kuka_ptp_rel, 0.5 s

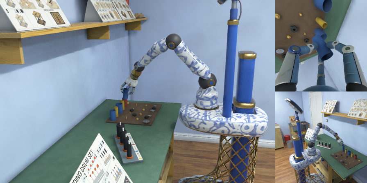R joints -28 36 -42 105 28 17 4, 635 -105 209, 48 -29 -83, 72 -41 56, 30, tips 0 -18 145, 21 12 146, -22 13 146. Torso joints 530. Base. Camera 43 1728 772, 26 -93 -28, -97 -26 -3

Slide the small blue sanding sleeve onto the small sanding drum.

PTP_REL {A1 -26.12, A2 2.63, A3 -14.25, A4 5.83, A5 0.51, A6 3.27, A7 13.68}
GRIP(14.7)
SET_thumb({thumb_x 0.0, thumb_y -1.1, thumb_z 0.1})
SET_index({index_x 0.8, index_y 1.3, index_z 0.0})
SET_torso({t1 2.9})
